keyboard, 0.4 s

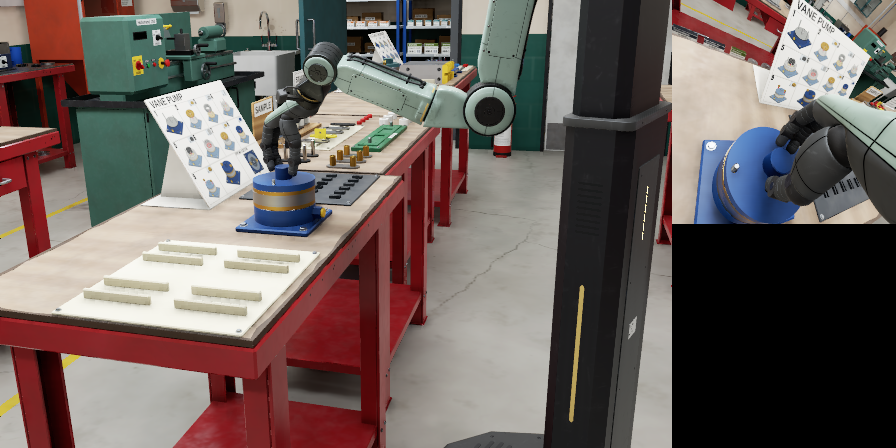R -125 361 1584, -2 100 1, -62 -2 78, 45, tips 19 24 149, 31 88 150, 8 88 150, -13 49 79. Base. Camera 490, -1 30 95, 100 2 0

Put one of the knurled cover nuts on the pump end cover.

> a1 r37 w14 q3 x1
